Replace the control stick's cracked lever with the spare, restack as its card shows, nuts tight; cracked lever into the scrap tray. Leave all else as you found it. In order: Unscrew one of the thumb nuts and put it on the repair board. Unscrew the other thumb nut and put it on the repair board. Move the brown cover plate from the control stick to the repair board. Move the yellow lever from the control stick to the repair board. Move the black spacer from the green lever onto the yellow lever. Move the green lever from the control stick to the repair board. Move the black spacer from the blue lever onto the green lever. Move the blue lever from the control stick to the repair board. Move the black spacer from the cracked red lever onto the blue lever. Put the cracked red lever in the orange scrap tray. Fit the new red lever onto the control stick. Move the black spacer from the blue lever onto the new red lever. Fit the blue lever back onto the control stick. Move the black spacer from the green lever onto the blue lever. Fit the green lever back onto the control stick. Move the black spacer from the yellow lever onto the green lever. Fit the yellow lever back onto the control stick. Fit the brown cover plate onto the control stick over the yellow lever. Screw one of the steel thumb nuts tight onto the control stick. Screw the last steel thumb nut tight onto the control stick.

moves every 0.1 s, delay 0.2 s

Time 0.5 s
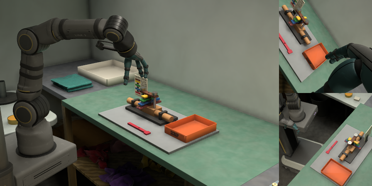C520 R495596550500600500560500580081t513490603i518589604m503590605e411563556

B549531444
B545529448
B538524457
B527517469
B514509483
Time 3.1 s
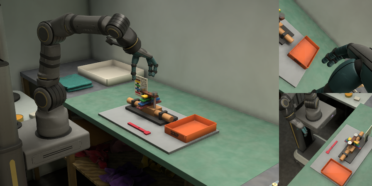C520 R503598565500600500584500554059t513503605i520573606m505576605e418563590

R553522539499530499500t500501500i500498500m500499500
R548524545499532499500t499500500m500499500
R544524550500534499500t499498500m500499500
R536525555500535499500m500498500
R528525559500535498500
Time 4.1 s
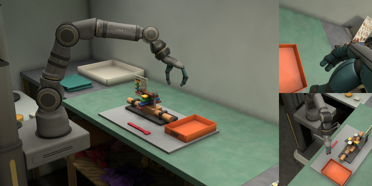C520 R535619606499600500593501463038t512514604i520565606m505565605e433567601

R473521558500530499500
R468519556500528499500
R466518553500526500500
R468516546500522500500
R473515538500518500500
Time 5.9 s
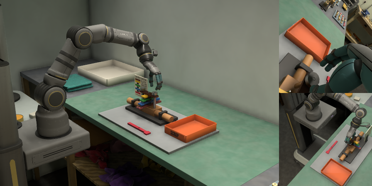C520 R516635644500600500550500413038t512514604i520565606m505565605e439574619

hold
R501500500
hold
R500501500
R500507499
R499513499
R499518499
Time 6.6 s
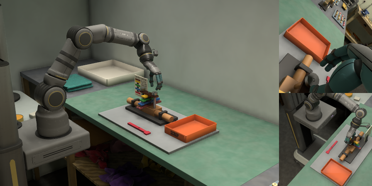C520 R516635644500600500550500413038t512514604i520565606m505565605e439574619

R500519499t500503500i500497500m500497500
R500515499t500505500i500494500m500495500
Ri500494500
R500503500t500504500i500494500m500495500
Rt500504500i500494500m500495500
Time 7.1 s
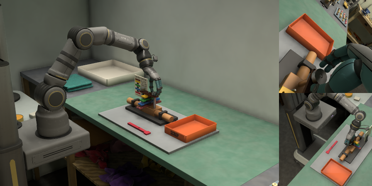C520 R516642643500600500550500413032t512517604i520561606m505561605e439574619

Rt500504500i500494500m500495500
Rt500504500i500498500m501500500
Ri500496499m500498499
Rt501512497i499492498m500494498
Rt502520493i498488496m499489496
R500500500500496500500t501516495i498490497m499492497
R500500500500479500500
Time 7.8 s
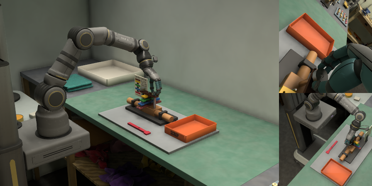C520 R516642643500600500550500413021t513522604i520555606m505557605e439574619

R500500500500460500500
R500500500500446500500
R500500500500439501500t501516495
R500500500500437501500t502518494i499489496m501491497
R500500500500438500500t501515496i499491498m500493498
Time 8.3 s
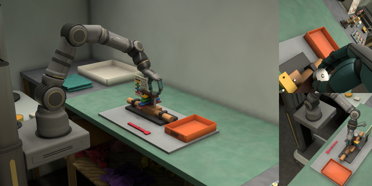C520 R516642643500600500587500451021t513522604i520555606m504556605e432568611

R500500500501442500500t500505499i499497499m500498499e489492472
R500500500501448499500t500499500i499501500m499500500
R501499499501457499500t500498500i500501500m500501500e504499477
R501499499500473499500t500498500i500501500m500501500
Rt500497500i500502500m500502500
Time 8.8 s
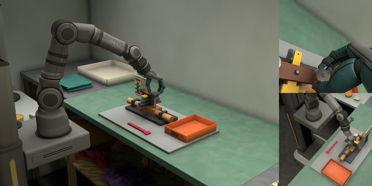C520 R515642643499600500597501524023t513521604i520556606m504557605e427565602

R501499501500495500500t500494500i500507500m500505500
R501500501t500494500i500508499m500506500
R501500500t500496500m501505500
Ri500502500
hold
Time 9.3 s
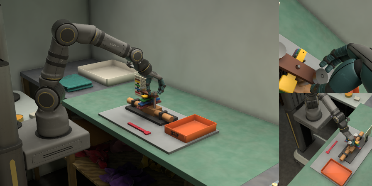C520 R515642643500600499591500541036t512515604i520564605m504563605e428565598

hold
R511500496
R521499494
R526499496
R525500503
R520500511
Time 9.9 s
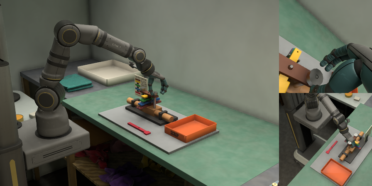C520 R520642642500600499591501541041t512511604i520565606m505565605e432566598

R514500518t502505500
R503500521t504505500
R494499521
R485500515t505501501
R480500507t505498501
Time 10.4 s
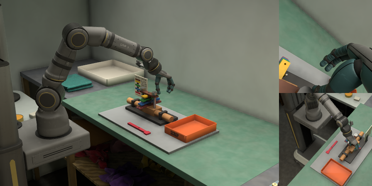C520 R526642647500600499591501541035t510517604i520565606m505565605e437568599

R479500497t504496501
R483500488t502494501
R491500481t499493501
R501500479t497493500
R511500481t494495500
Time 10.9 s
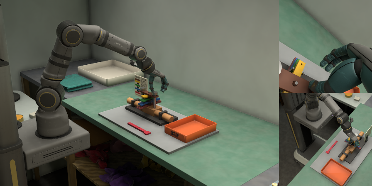C520 R518642648500600500591500541035t518517605i520565606m505565605e432566600

R518500487t493498499
R521500497t492503499
R520500507t495507499
R514500515t498508500
R506499520t502508500
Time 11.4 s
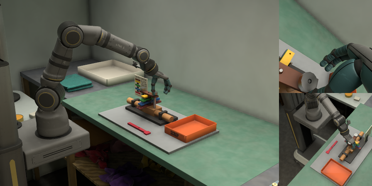C520 R523642642500600499591501541045t510507604i520565606m505565605e433567598

R496499520t504507500
R487500517t506504500
R481500508t507500501
R479501499t506497501
R483501489t504493502
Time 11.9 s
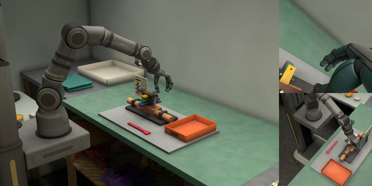C520 R523642649500600499591500541031t510521603i520565606m505565605e436568601

R489501482t501491501
R499500479t498491501
R508500480t495493500
R516500485t492497500
R521500493t492502500
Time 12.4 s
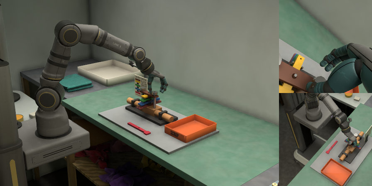C520 R518642645500600500591500541041t520511605i520565606m505565605e431566600

R521500505t494506500
R517500514t497508500
R507500519t500508500
R498500520t503507500
R488500517t506505500
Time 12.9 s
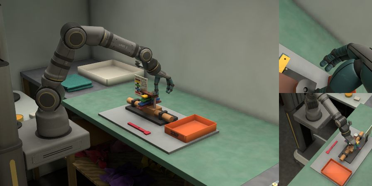C520 R525642644500600499591501541042t507511604i520565606m505565605e436568599

R482500511t507501500
R479500501t507497501
R481500491t505494501
R488500483t502492501
R496500479t498491501
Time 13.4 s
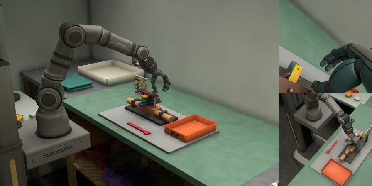C520 R520641649500600500591500541031t516521604i520565606m505565605e433566601

R506501479t496492500
R515500483t492495500
R521500492t491500500
R522500502t492505500
R517500511t496508500
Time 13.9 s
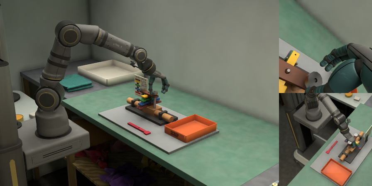C520 R520641643500600500591501541047t515506605i520565606m505565605e431566599

R509500518t500510500
R499500520t503509500
R490500518t505506500
R483500511t507502500
R479500503t507498500
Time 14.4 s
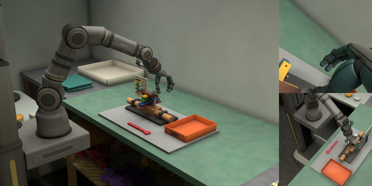C520 R525641648500600499591501541033t507519604i520565606m505565605e436568601

R481501493t506494501
R485501485t503492501
R495501480t499490501
R504500478t496491501
R514500482t493493500
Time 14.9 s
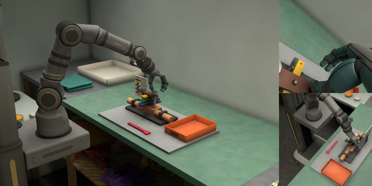C520 R518641647500600500591500541035t520517604i520565606m505565605e431566600

R520500489t492500500
R521500501t495504500
R517500511t498506500
R509500517t501506500
R501500520t503505500
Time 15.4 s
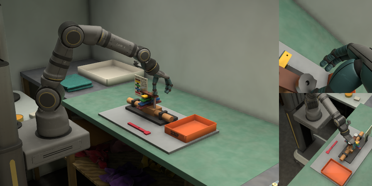C520 R524641643500600500591501541043t509509604i520565606m505565605e434567599

R491500518t505503500
R484500514
R480500504t504498501
R479501494t502496501
R481501483t500495501
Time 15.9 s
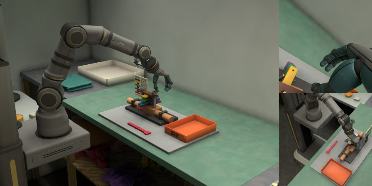C520 R522641650500600500591500541034t514518604i520565606m505565605e434567602

R484501477t499495500
R490500481t497497500
R495500489
Rt498501500
hold
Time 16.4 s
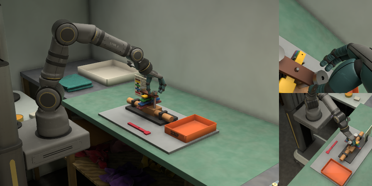C520 R516641644500600500591500541039t514513605i520565606m505565605e428565600

hold
R501499500
R501498500t500503500i500496500m500497500
Rt500505500i500494500m500495500
Rt500505500i500494500
R500500499t500505500i500494500m500495500
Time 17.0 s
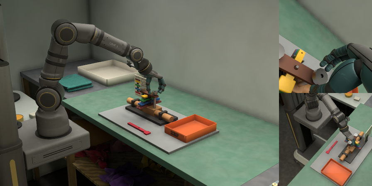C520 R516641643500600499591500541035t513515605i520563606m505563605e427564600

Rt500505500i500494500m500495500
Rt500505500i500494500m500495500
Rt500501499i500498499m500495500
Rt500503499i500496499m500499500
Rt500509498i499494498m500498499
R500500500t501514497i499492498m500496498
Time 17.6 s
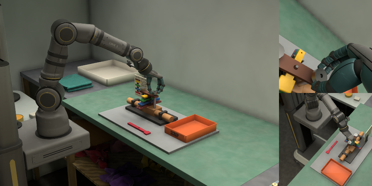C520 R515641643500600500591500541023t513520605i520556606m505556606e427564599

Rt501513497m500495498
R501496500
R501492500i498492498
R501488500
R500488500t501510498i499493499m500496499
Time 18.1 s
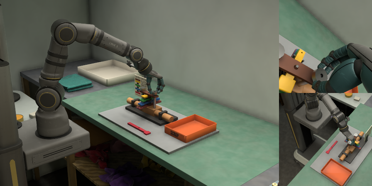C520 R515641643500600499591500541021t513522604i521555606m505556605e427564599

R500491500i499493498
hold
R501498500m500496498
hold
hold
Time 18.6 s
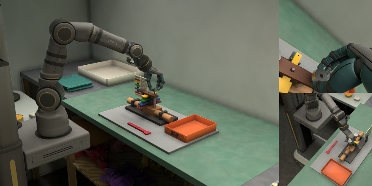C520 R515637643500600499591500541021t512521605i521554606m505555605e425564599

hold
R498499501500506500500
R495499501500512500500
R490498503500518500500
R487497503500521500500t502511497
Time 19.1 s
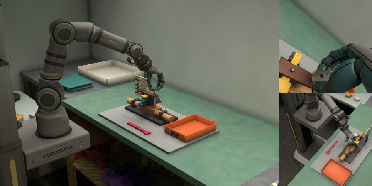C520 R515637643500600500593500538021t512521605i521554606m506555605e425564600

R483497504500523500500
R478497505500524499500
R466498509500521499500
R456500512500517500500
R451507513500512500500
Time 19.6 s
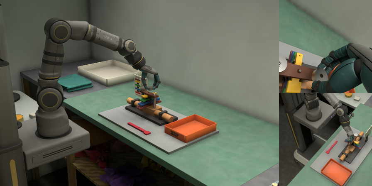C520 R509636644500600500599501511021t513521604i521555606m506555605e420563601

R453518511500508500500
R462535509500505500500t502513497i498493498m500496499
R472549507500503501500i498492498
R480559505500503501500
R485561504500503501500i499492498m499495498
